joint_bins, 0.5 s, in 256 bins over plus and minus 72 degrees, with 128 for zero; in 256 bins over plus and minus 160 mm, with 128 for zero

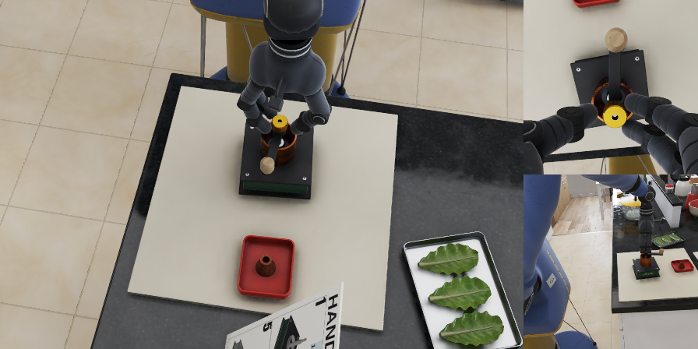R joints 151 7 -126 109 -45 49 -69, 620 79 157, 0 -1 -100, -16 -99 1, 27, tips 0 -25 177, 15 24 178, -15 24 178. Torso joints 482. Camera 1299 131 1122, -51 -6 -86, -15 99 2

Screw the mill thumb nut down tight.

137 122 115 130 150 131 35 44 128 128 128 128 128 128 128 128 128 128
